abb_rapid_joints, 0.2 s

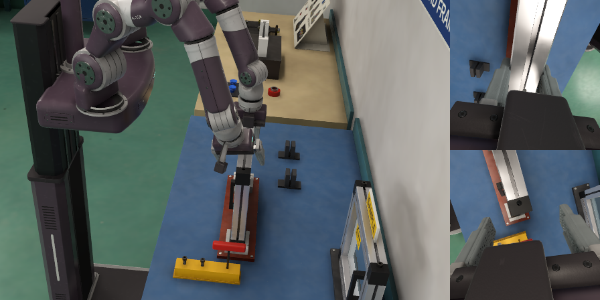R joints 25 25 28 105 -119 -38 15, 434 -231 348, 25 48 -84, 97 -14 21, 94. L joints -32 48 14 86 0 32 -59, 444 -46 281, 0 0 -100, -100 2 0, 40. Torso joints 901. Base. Camera 424 -1462 1191, -2 83 -55, 100 7 6
T_ROB_R: MoveAbsJ [25.2,25.3,27.7,105.1,-118.5,-38.1,14.6], vmax, fine, tool0;
T_ROB_R: g_MoveTo 93.6;
T_ROB_L: MoveAbsJ [-31.6,47.5,14.2,86.1,-0.4,32.1,-59.4], vmax, fine, tool0;
T_ROB_L: g_MoveTo 39.7;
Set_torso [901.0];
Set_base [0.0,0.0,0.0];

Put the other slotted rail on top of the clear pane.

T_ROB_R: MoveAbsJ [25.2,25.2,27.7,105.2,-118.5,-38.1,14.5], vmax, fine, tool0;
T_ROB_L: MoveAbsJ [-31.6,47.2,14.2,86.3,-0.5,32.1,-59.2], vmax, fine, tool0;
T_ROB_L: g_MoveTo 29.7;
